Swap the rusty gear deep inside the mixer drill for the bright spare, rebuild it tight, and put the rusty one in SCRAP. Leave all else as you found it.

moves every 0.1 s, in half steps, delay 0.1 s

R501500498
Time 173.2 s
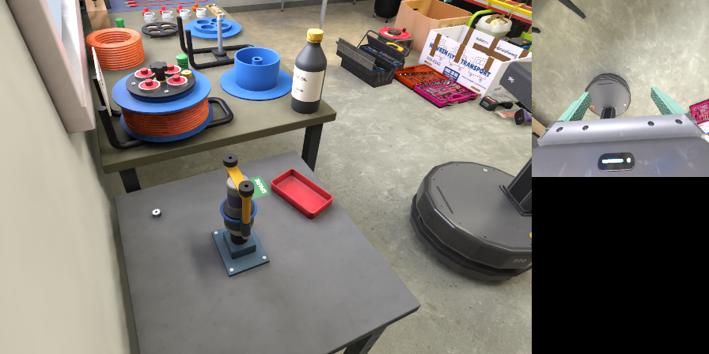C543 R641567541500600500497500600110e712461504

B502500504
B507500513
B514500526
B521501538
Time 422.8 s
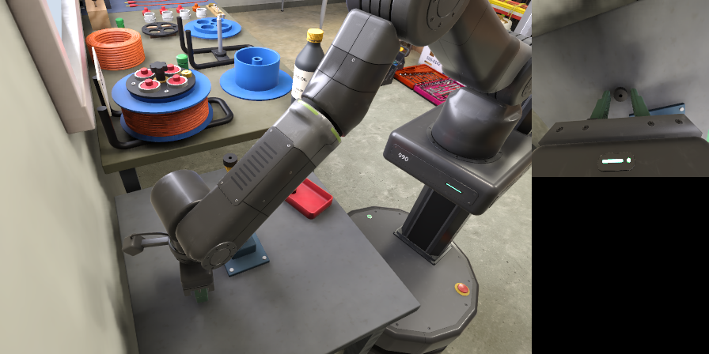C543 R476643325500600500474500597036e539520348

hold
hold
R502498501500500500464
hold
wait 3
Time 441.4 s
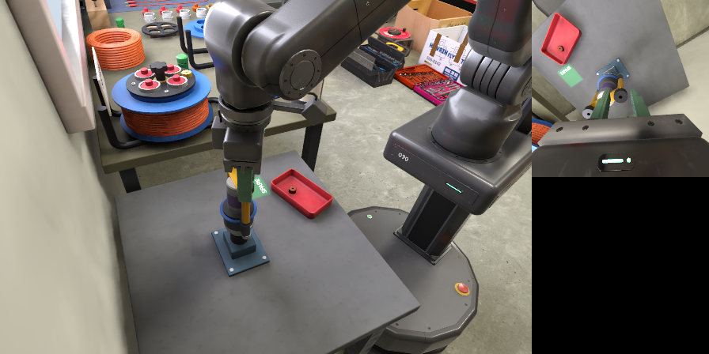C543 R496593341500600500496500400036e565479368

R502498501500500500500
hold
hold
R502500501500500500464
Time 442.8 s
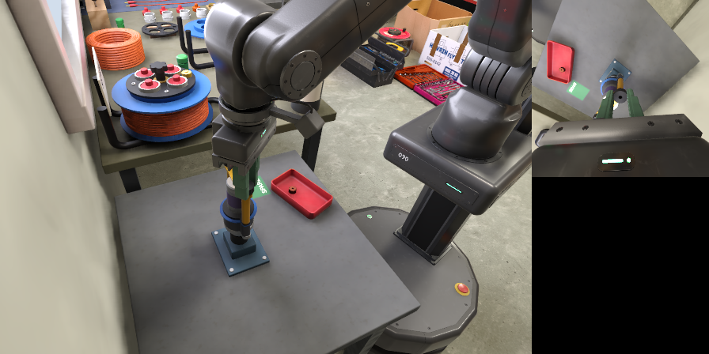C543 R496593341500600500453500412023e565479368

R502498501500612500500
R502498501500612500500
R502498501500610500500
R502498501500610500500
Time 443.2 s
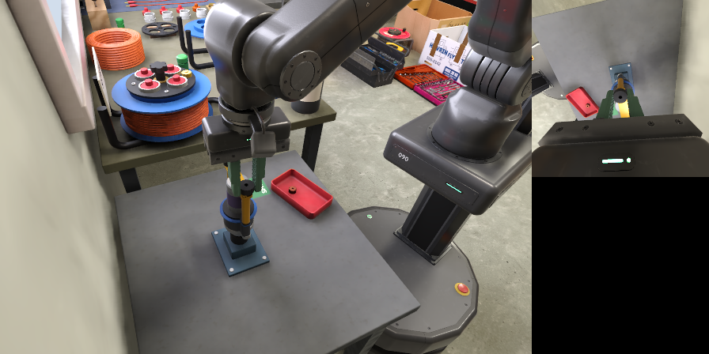C543 R496593340500600500403500476023e565479368

R502498501500610500500
R502498501500610500500
R502498501500610500500
R502498501500612500500
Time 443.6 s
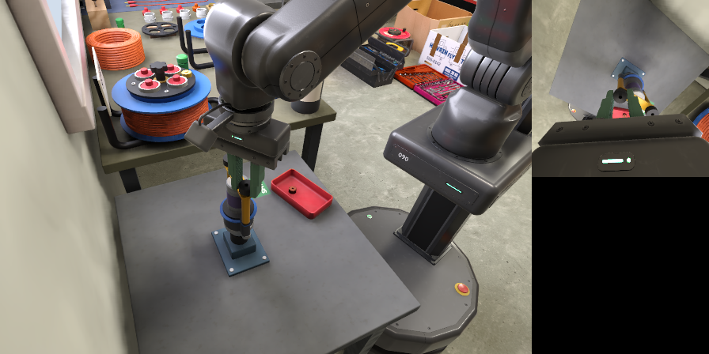C543 R496593340500600500417500555023e565479368

R502498501500612500500
R502498501500610500500
R502498501500610500500
R502498501500612500500
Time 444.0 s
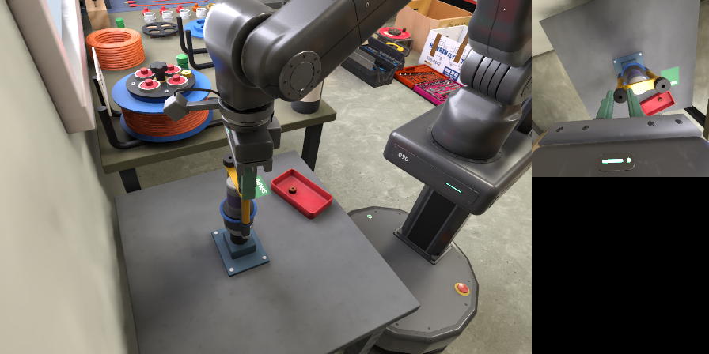C543 R496593341500600500485500599023e565479368

R502498501500612500500
R502498501500610500500
R502498501500610500500
R503498500500610500500
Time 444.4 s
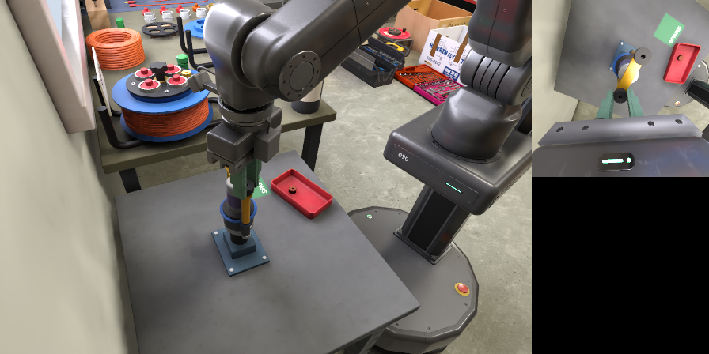C543 R496593341500600500564500577023e565479368

R503498500500610500500
R502498501500612500500
R502498501500612500500
R502498501500610500500
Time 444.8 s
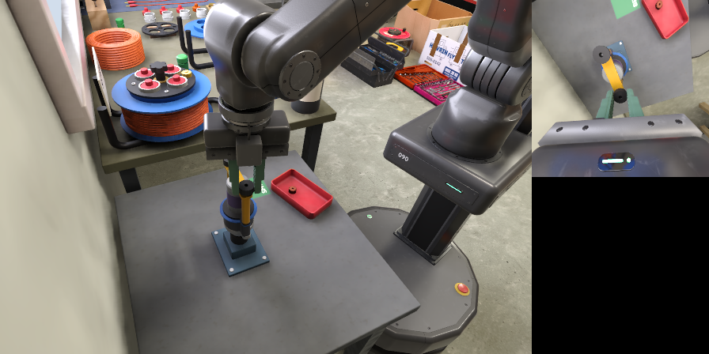C543 R496593341500600500600500504023e565479368

R502498501500610500500
R502498501500604500500
R502498501500564500500
R502498501500522500500
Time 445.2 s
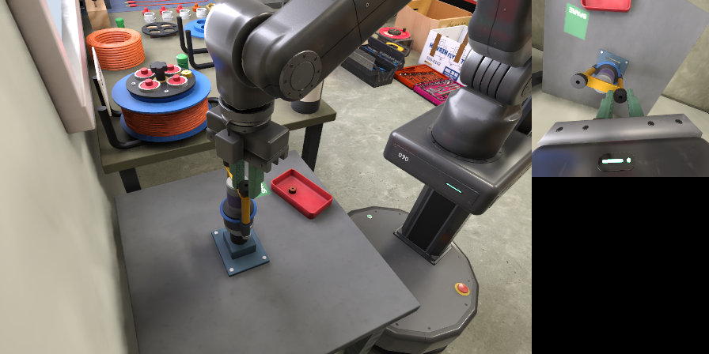C543 R496593341500600500575500434023e565479368

hold
hold
R502498501500500500514
hold
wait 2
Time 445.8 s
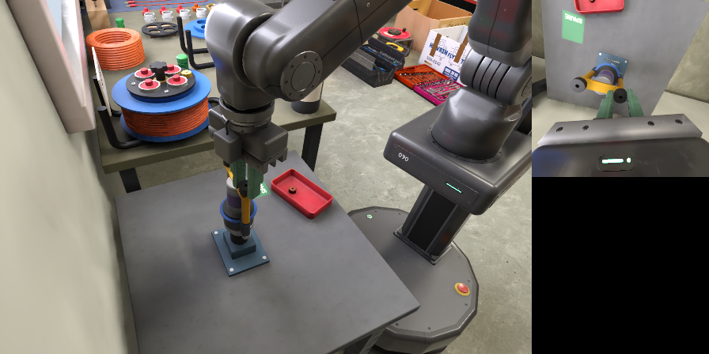C543 R496593341500600500572500431023e565479368

hold
hold
R503498500500492500500
R503498500500454500500
R502498501500412500500
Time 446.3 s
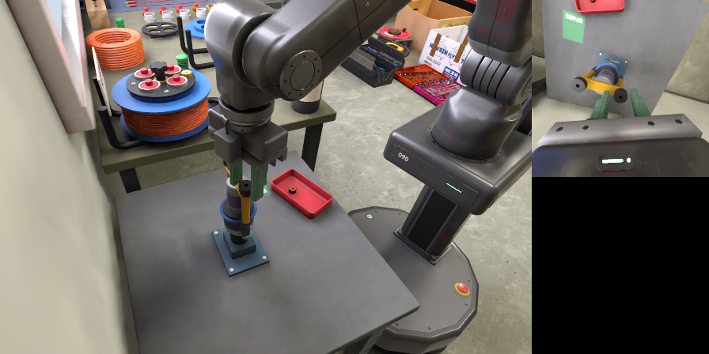C543 R496593341500600500574500432037e565479368

R502498501500394500500
R502500501500390500500
R502500501500388500500
R502498501500390500500
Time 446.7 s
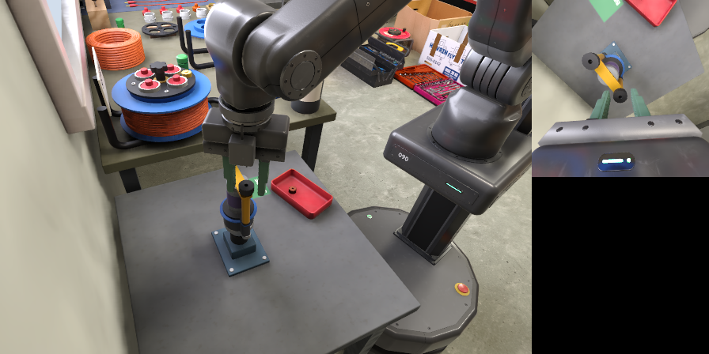C543 R496593341500600500600500499037e565479368

R502498501500390500500
R502498501500388500500
R502498501500390500500
R503498500500390500500
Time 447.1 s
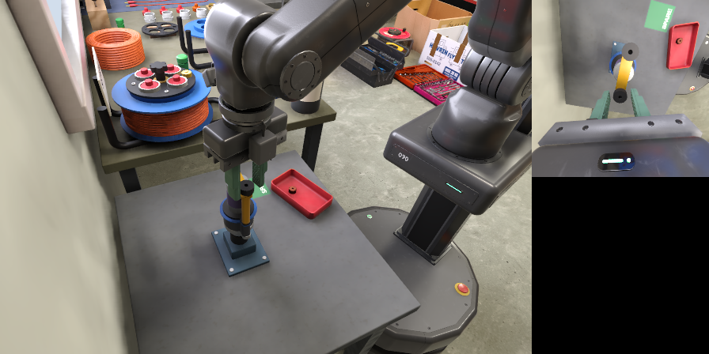C543 R496593341500600500567500574037e565479368

R503498500500390500500
R502500501500390500500
R502500501500388500500
R502498501500388500500
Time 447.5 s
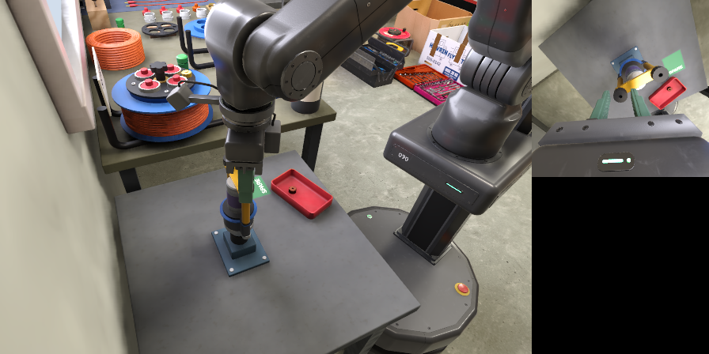C543 R496593341500600500491500600037e565479368

R502498501500390500500
R502498501500390500500
R502498501500390500500
R502498501500390500500
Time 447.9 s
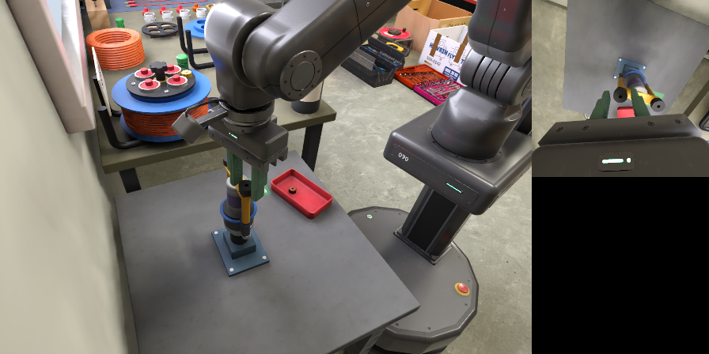C543 R496593341500600500420500560037e565479368

R502498501499388502500
R500500500499388502500
R502498501500390500500
R503498500502390501500
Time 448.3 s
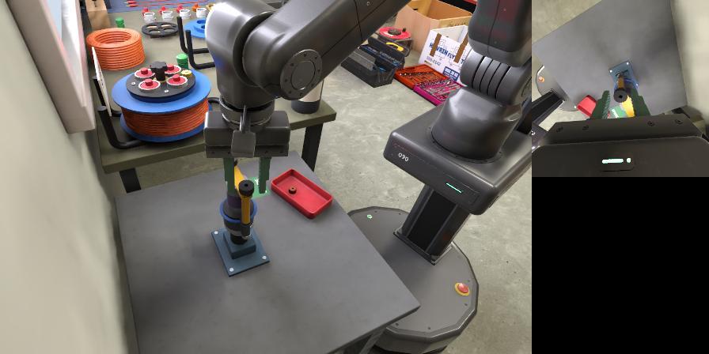C543 R496593341500600500402500480037e565479368

R503498500502390501500
R502500501500390500500
R502500501500390500500
R502498501500396500500
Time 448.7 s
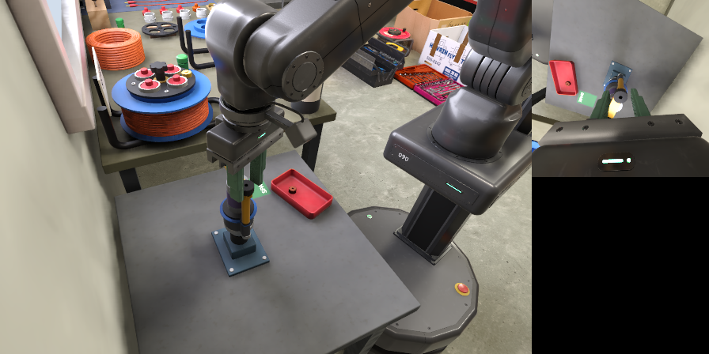C543 R496593341500600500449500414037e565479368

R502498501500434500500
hold
hold
hold
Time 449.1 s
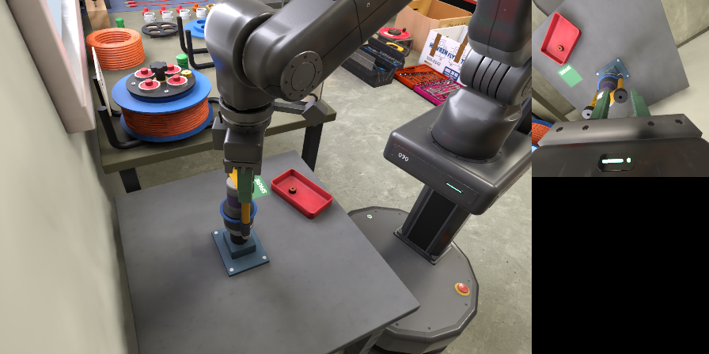C543 R496593341500600500496500400037e565479368

R503498500500500500463
hold
hold
hold
hold
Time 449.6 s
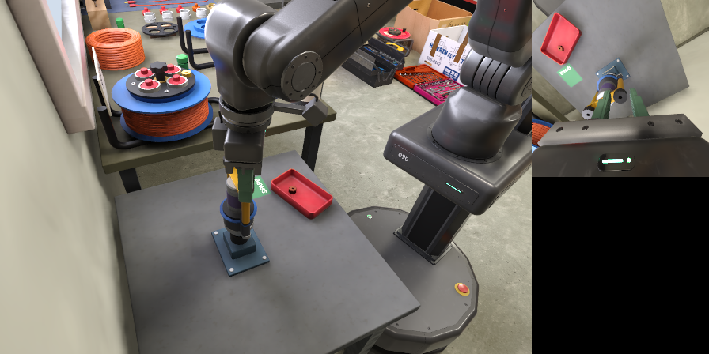C543 R496593341500600500496500400024e565479368

hold
R502498501499526502500
R502498501499570502500
R502498501500600500500
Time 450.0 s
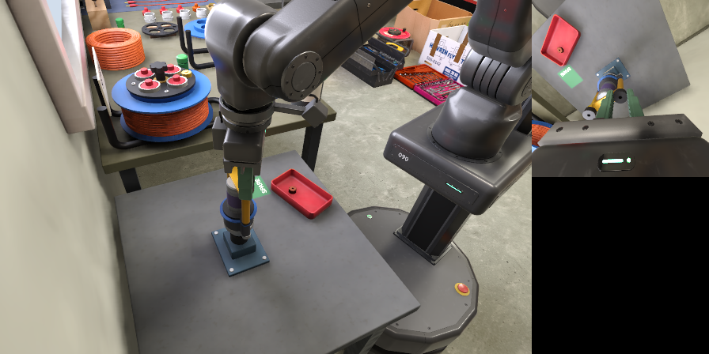C543 R496593341500600500488500401023e565479368

R502498501500608500500
R502498501499610502500
R502498501499610502500
R502498501500610500500
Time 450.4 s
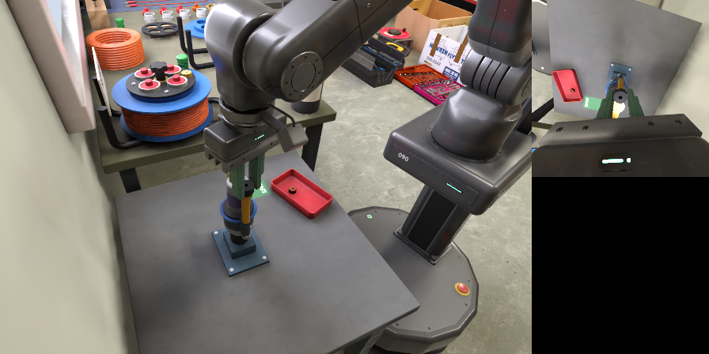C543 R496593340500600500421500438023e565479368

R502498501500612500500
R502498501499612502500
R503498502500610500500
R503498502500610500500
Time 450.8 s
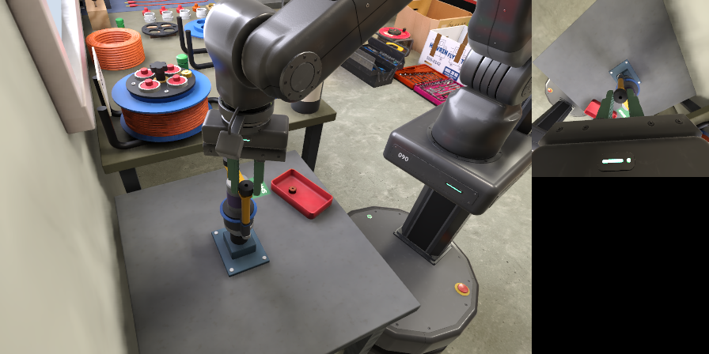C543 R496593340500600500401500517023e565479368

R503498502500612500500
R503498502500612500500
R503498502500610500500
R503498502500610500500
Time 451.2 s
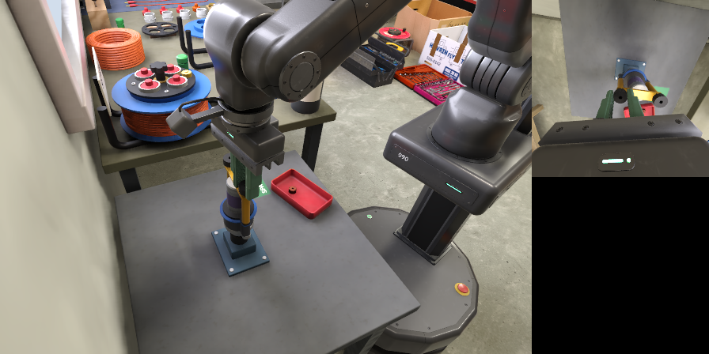C543 R495593340500600500447500585023e565479368

R504498501500610500500
R504498501500610500500
R504498501500610500500
R504498501500612500500
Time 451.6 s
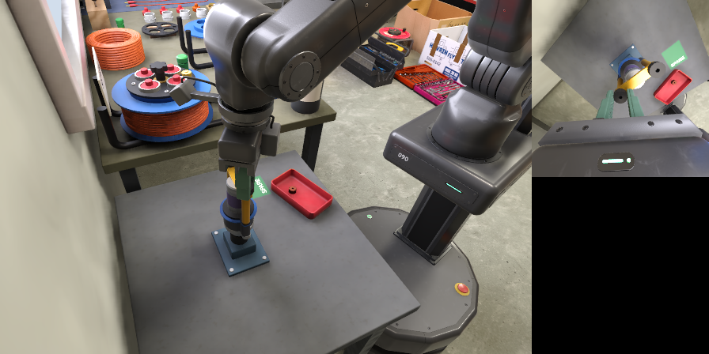C543 R495593341500600500527500596023e565479368

R504498501500612500500
R503498500500610500500
R503498500500610500500
R503498500500610500500
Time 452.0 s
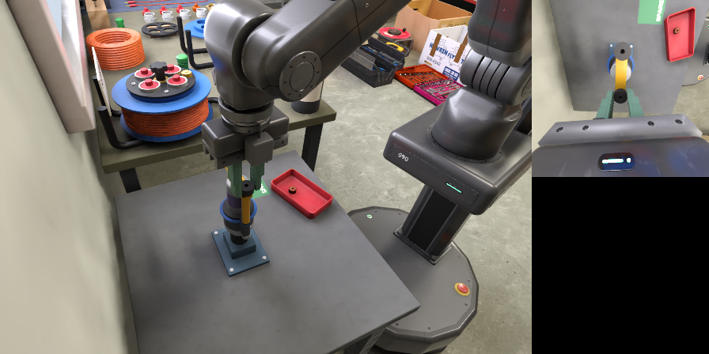C543 R496593341500600500589500545023e565479368

R503498500500610500500
R503498500500612500500
R503498500500612500500
R503498500500586500500
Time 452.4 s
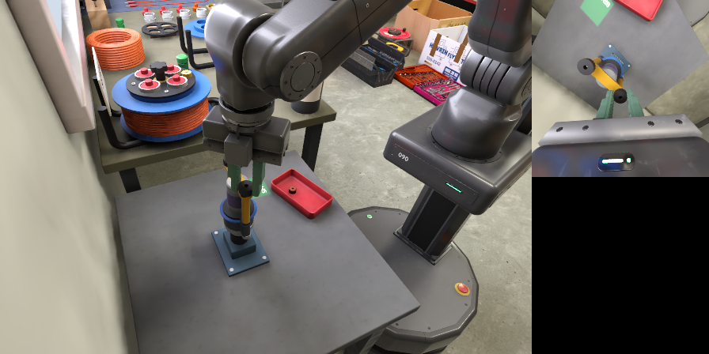C543 R496593341500600500593500463023e565479368

R501498498500540500500
R501498498500510500500
hold
hold
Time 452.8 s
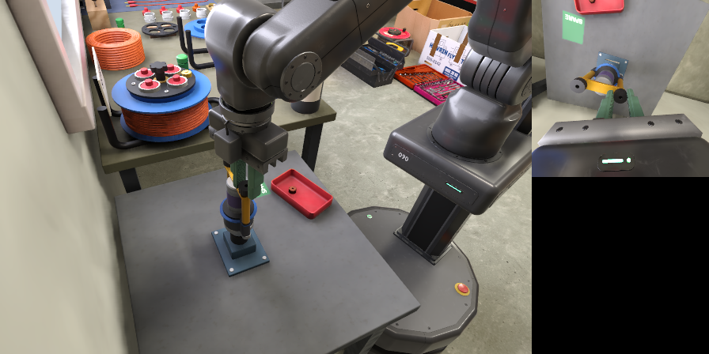C543 R496593341500600500572500430023e565479368

R500498500500500500513
hold
hold
hold
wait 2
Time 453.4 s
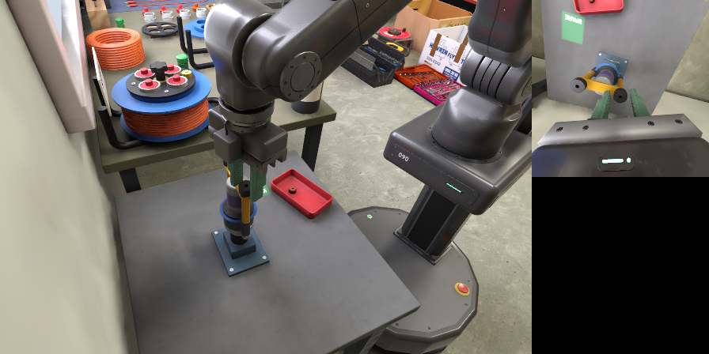C543 R496593341500600500571500430036e565479368

R503498502500474500500
R503498502500430500500
R502498501500400500500
R503500500500390500500
